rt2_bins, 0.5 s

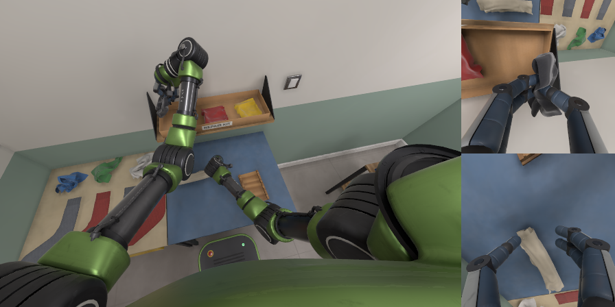R 537 -45 878, 5 0 -100, -95 30 -5, 55, tips 0 -36 145, 12 35 147, -12 35 147. L 712 110 1321, 23 32 -92, 4 94 34, 0, tips 0 7 143, 12 -4 146, -12 -5 146. Base. Camera 102 -16 1789, 51 -12 -85, -23 -97 0

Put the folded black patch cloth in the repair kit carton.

0 128 128 128 128 128 128 144 128 128 128 128 128 128 128 128 128 129 124 110 127 131 133 255 128 128 128 128 128 128 128 128 128 128 128 128
